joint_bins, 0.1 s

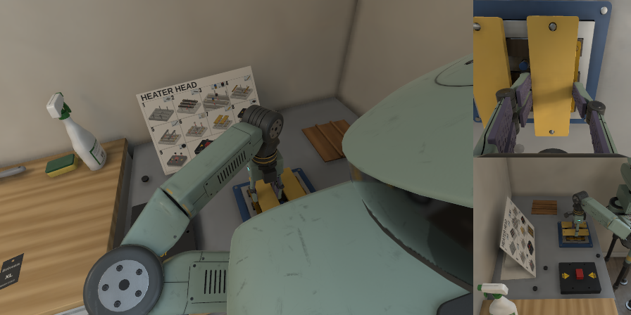R joints -89 108 61 139 56 94 -56, 485 54 923, 0 0 -100, 0 100 0, 53. Torso joints 579. Base. Camera 106 176 1459, 71 -10 -69, -25 -96 -11

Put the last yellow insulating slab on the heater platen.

128 127 130 129 129 127 128 97 128 128 128 128
